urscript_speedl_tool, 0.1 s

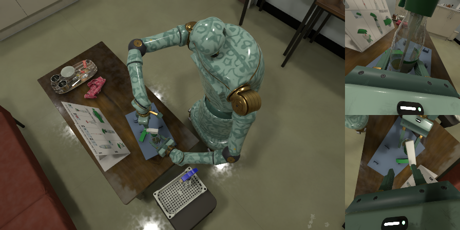R -182 1094 511, -1 100 0, -12 0 -99, 46. L -164 1277 485, -74 18 65, 66 0 75, 56. Base. Camera 1866, -4 89 45, 100 4 0

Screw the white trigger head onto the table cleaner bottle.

speedl(in_tool([-0.122, -0.122, 0.056, -0.12, -0.17, -0.93]), a=5) # right
rq_move(152) # right
speedl(in_tool([0.003, 0.001, -0.004, 0.00, 0.00, 0.00]), a=5) # left
rq_move(147) # left
set_base([0.000, 0.000, 0.00])
